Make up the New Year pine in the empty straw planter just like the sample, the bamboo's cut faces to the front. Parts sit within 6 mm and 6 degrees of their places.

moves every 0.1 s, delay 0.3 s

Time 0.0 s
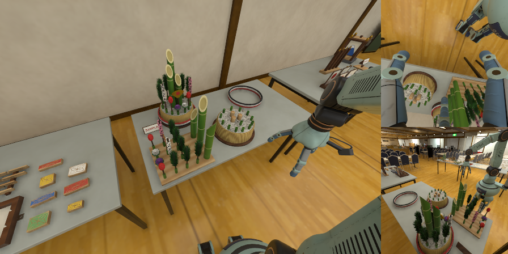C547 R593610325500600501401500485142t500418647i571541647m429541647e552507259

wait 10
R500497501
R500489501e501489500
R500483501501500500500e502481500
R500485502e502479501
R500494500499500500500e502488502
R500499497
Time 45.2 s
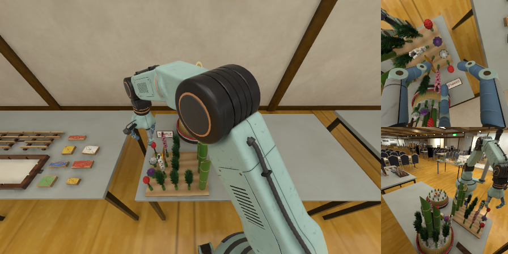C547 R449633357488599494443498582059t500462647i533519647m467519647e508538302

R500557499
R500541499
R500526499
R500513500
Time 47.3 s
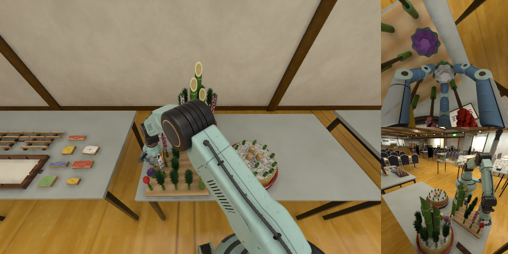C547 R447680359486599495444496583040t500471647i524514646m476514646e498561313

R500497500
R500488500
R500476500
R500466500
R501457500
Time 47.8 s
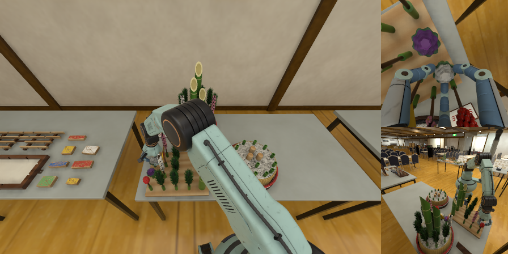C547 R447679358487599495444497583039t500471647i524514646m476514646e499560312

R501450500
R500445500t500510497i493495498m510492496
R500447500
R501447501
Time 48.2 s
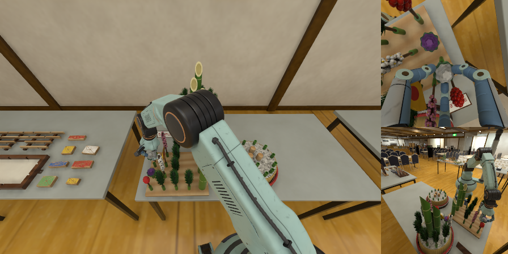C547 R447662359487599495444497583037t500472646i521512645m477514646e501552309

R503446502
R509446505
R517449508
R527457513m510491495
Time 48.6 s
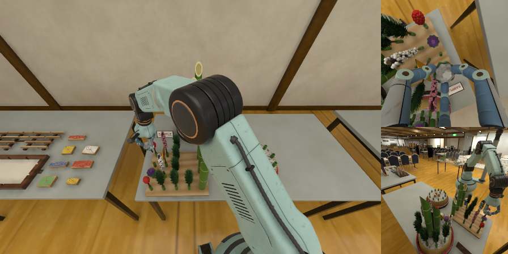C547 R448639359487599495444496583036t500472647i521512646m477514646e507541303

R535466516
R542474518t500508497i495496498m508491496
R547482518t500509497i494495498m509491496
R550489517t500507497i497497498m506493497
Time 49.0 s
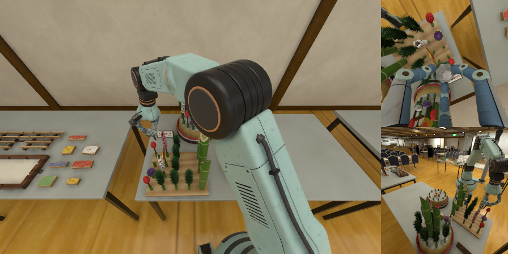C547 R457618363487599495444497583036t500472647i521512646m476514646e514532300

R552494515500501500500
R553499513
R553502511i497498499
R554505509t500508498i496497499m508492497
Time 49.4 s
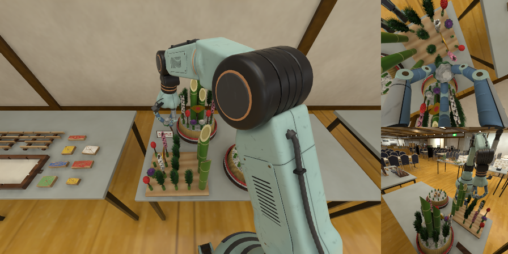C547 R481610371486599495445496583037t500472646i521512646m476513646e527526299

R554507506t500509497i495496498m509491496
R554508503t500510496i494495497m510491495
R554509500
R553511495t500509497i496496499m509491496
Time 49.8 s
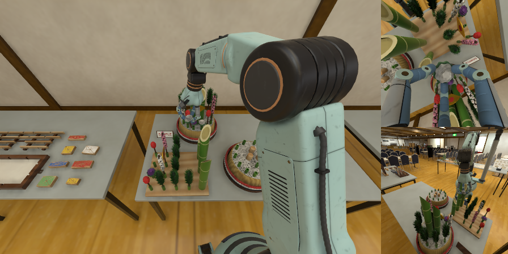C547 R505612375486599495445496583037t500472647i521512646m476513646e537524299

R552511492t500510497i495496498m510491496
R552512488
R552513486
R550513483i496497499m509491496
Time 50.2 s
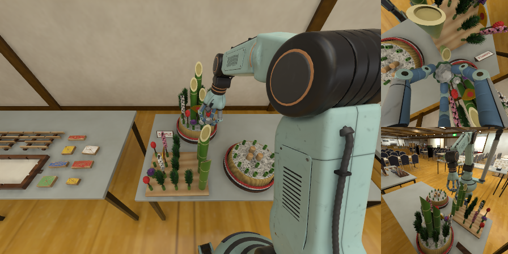C547 R526616374486599495445496583037t500472646i521512646m476513646e543522297

R548513480i495496498m510491495
R547513477
R546514475499500500500
R545515474m510490495
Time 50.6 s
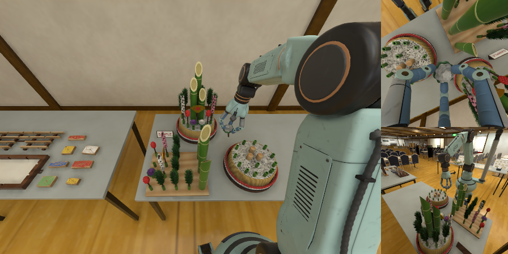C547 R549622367486599496445496583037t500472646i521512646m476513646e551519294

R544516473
R543517471500500499500
R541518470
R541520469
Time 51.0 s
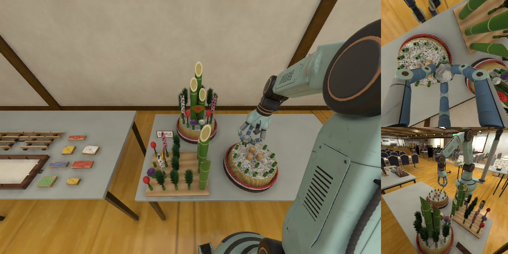C547 R569629356486599495445496584036t500472646i521512646m476513646e558517290

R538522470
R534526471
R527528476i496497498
R517528484
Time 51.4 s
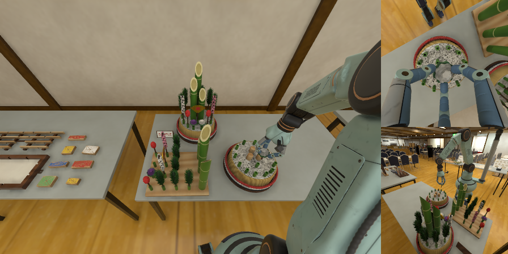C547 R590638341486599495445496584036t500472646i521512646m476513646e567517288

R507522494
R501513499t500509497i498498499m508491496
R500503500500500500500t500508498i499498500m507493497
hold
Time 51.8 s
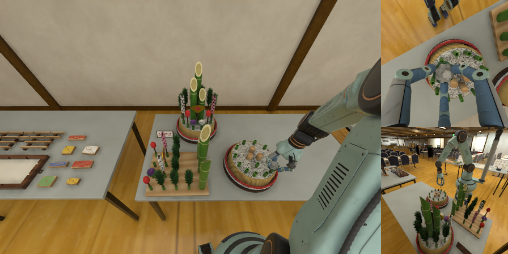C547 R597649333486599495445496584036t500472646i521512646m476513646e572520291

Rt500509497
hold
R499502502
R499503503
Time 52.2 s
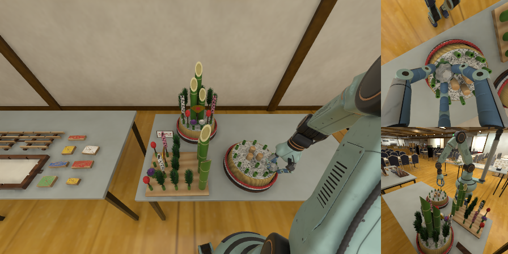C547 R598651333486599495445496583037t500472647i522512646m476513646e574521292

R500504502
R500505500
R500506500
R500506500
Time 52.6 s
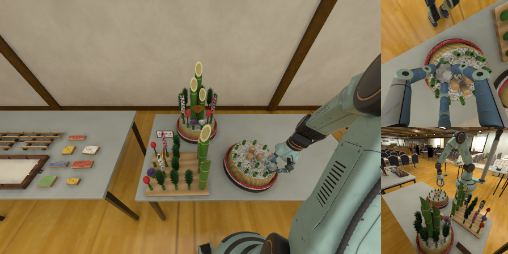C547 R598652334486599495445497584037t500472647i522512646m476513646e574522293

R500506500
R500505500
R500505500
R500506500
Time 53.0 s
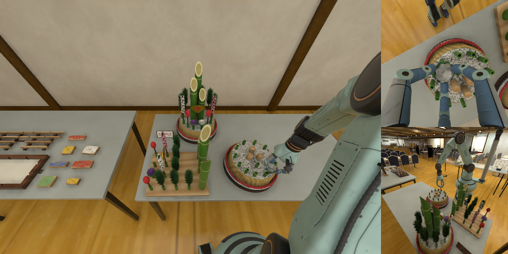C547 R598654334486599495445497583037t500472647i522512646m476513646e575523295

R500506500
R500506500
R500506500
R499505500t500507497i498500499
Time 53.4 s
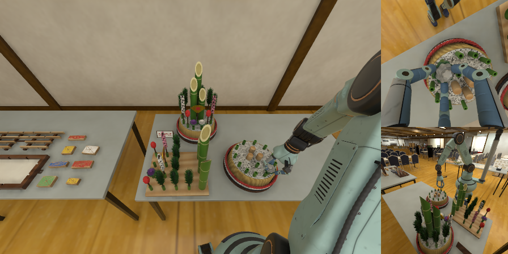C547 R598657334487599495445497584036t500472646i522511646m476513646e576524296

R499505500
R500506500
R500506499
R500499500t500507498i498500499
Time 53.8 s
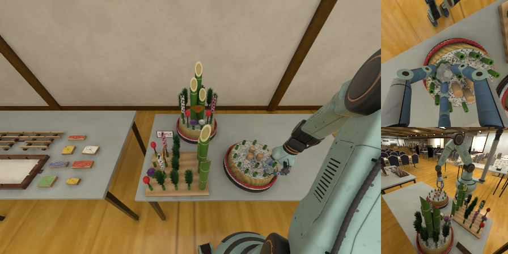C547 R598659334487599495445497584035t500473646i521511646m476513646e577525297

Rt500506499m507491497
R500500500i493496497m509492496
Ri493496498m505500499
Rt500499501i496498499m501503501
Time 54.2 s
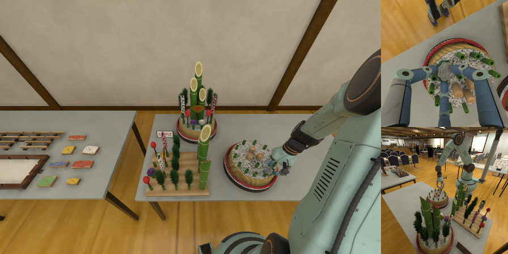C547 R598659334487599495445497584029t500478644i520511645m480510645e577526298

Rt500500501i497498499m501503500
Rt500501500i496497499m502501500
R500501500t500501500i496498499m502501500
Rt500499500i497499499m501501500
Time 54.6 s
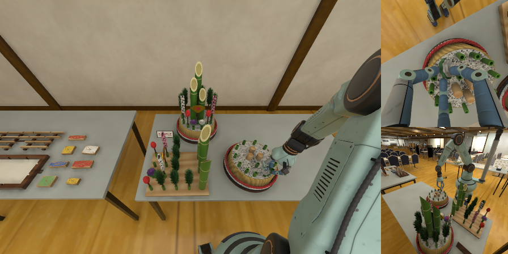C547 R598659334486599495445497584023t500479645i517510645m484507644e577526298

R500502499t500499500
R500503499
R500504499
hold
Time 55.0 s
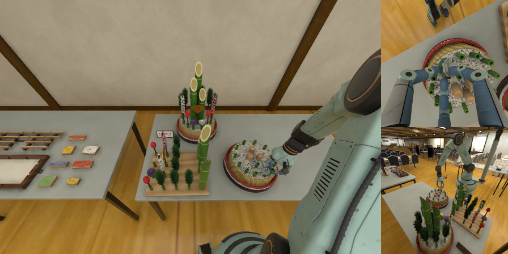C547 R598659334486599495445496584023t500479645i517510645m484509644e577526298

R500500500
hold
hold
hold
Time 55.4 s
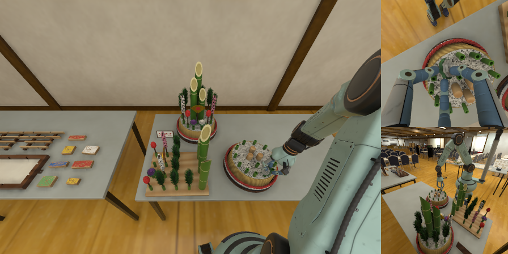C547 R598659334486599495445496584023t500479645i517510644m484509644e577526298

hold
hold
hold
hold
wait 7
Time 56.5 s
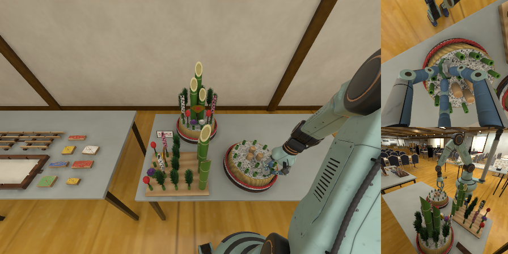C547 R597659334486599495445496584023t500479645i516510644m484509644e577526298

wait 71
R501500499i499499500m501500500
Rt500495501i504502501m495503501
R500499500t500487502i512506502m488507502
R500498500t500483501i517509502m483509502
R500496500t500487501m487508502
R500495500
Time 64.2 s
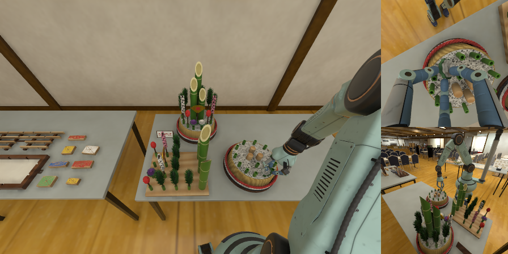C547 R598659334486599495445496584024t500478645i517510645m483510644e577526298

R498492500m497502500
R497489500
R495488499
R494488499
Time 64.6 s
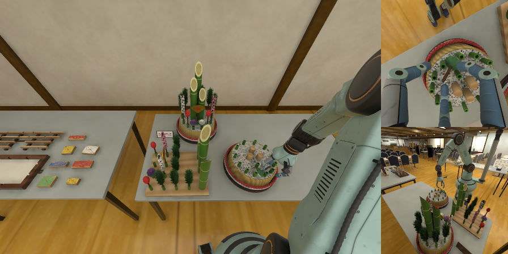C547 R597657334486599495445497584060t500461647i533519646m467519647e576524296

R496492500
hold
hold
hold
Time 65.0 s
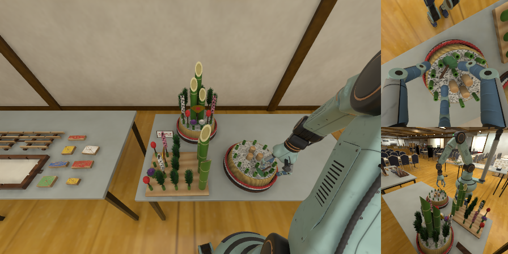C547 R596653334487599495445496583061t500461647i533519646m467520646e573522293

R498491500503504493500t500512500i490494500m510494500
R496484501506508485500
R491486502506509481500t500513500i489494500m510494500
R488490505506510480500t500511500i490494500m510494500
R488494507506510480500t500503499i496498499m503498499
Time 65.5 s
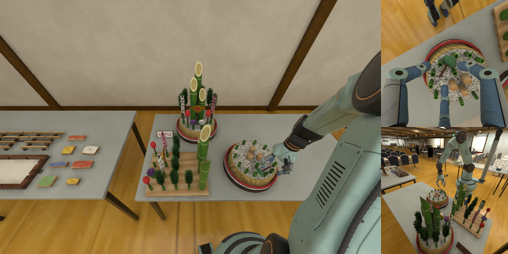C547 R595651334491600497447497585056t500464647i532518647m468518646e571520291

R489501506505510480500t500502500i499499500m501499500
R490506506504510481500t500502499i498499499m501499499
R491509506504510481500t500506498i494497498m506497498
R493514505503511477500t500503500i497499500m503498500
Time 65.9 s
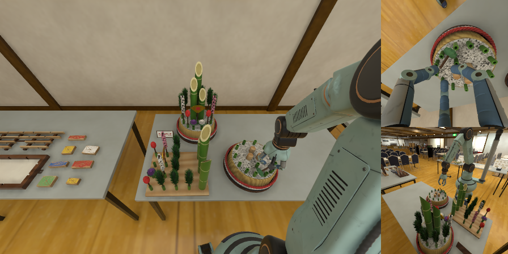C547 R591646336519598505460503591028t500478647i519511647m480512646e560515285

R494519505503512473500t500499501i501501501m499501501
R495521506503511475500t500501500i498499500m502499500
R497520503502509480500t500500501i500500501m501499501
R499512501502505489500t500502499i497498499m503498499
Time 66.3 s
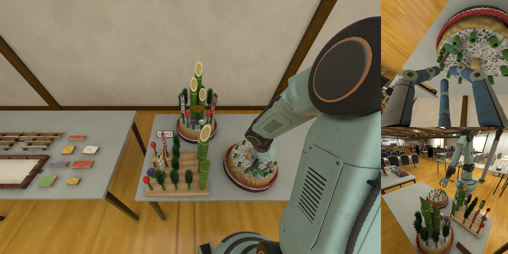C547 R588650338549587504476509597021t500482645i516509645m483510645e552519294

R500505500501502496500t500499501i500500501m500500501
Rt500499500
R500500499
R500500499
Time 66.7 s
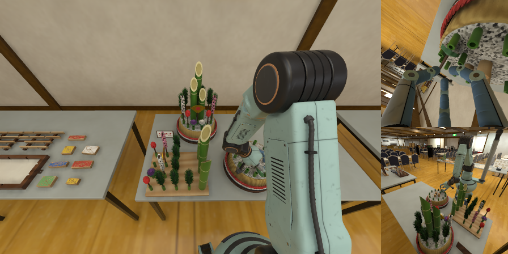C547 R587657339572569498492511599021t500482646i516509646m484509646e544532310

R503504499
R507508499
R512513499
R515516499
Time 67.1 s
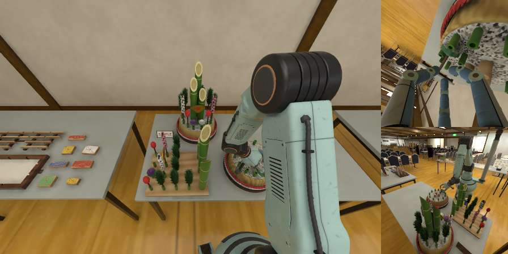C547 R587657339572569498492511599022t500481646i516509647m483510647e544532311

R514513499500501500500
R510509500
R505505500
R502502500
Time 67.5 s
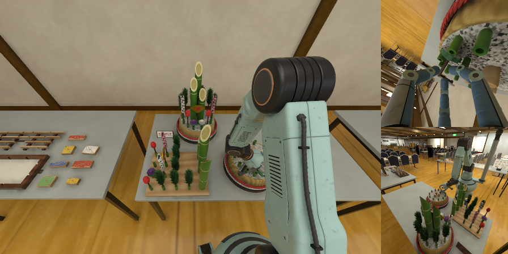C547 R592663338572569498492511599022t500481646i516509647m483510647e547536315

Ri502499500
Ri503499500
Rt500504500i497496500m505497500
Rt500505500
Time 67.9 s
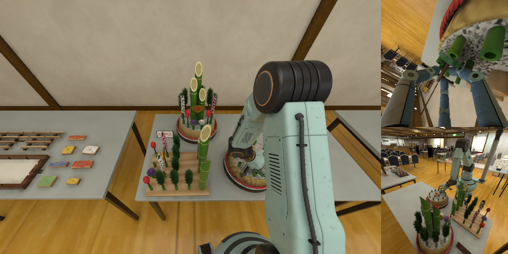C547 R595665338572569497493511599021t500481646i515510647m483510647e549538316

Ri497496500m505497499
Rt500505500i496496500m505497499
Rt500499500i496497500m505497500
Rt500499500i498498500m505497500
Ri501500499m505496499
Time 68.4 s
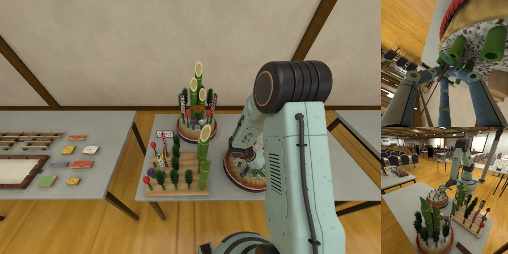C547 R595665338572569497493511599013t500485647i511508647m487507647e549538317

Rm506496499
Rt500504498i496497498m504498498
Rt500508497i491494496m507496495
Rt500510496i489493495m508494494
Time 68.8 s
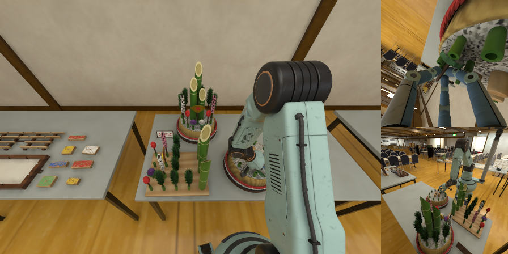C547 R595665338572569497493511599009t500483647i509506647m492505647e548538317

Ri492494495
Ri493495496
Rt500508497
Rm507493495
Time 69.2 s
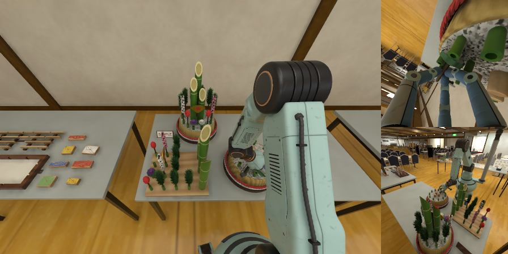C547 R595665338572569497493511599004t500485647i507505646m494504646e548538317

R500499500
R500492500
R500484500
R500478499
R501476498499501501500
R506485492496507506500
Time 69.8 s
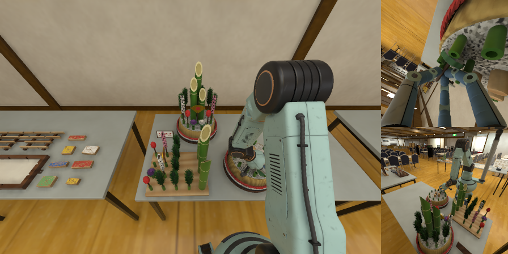C547 R595664338572569497493511599004t500485647i507505646m494504646e548537315

R511495486492514513500
R512500489491518519500t500509495i494494495m506493495
R510499497491520522500
R506499502489518521500
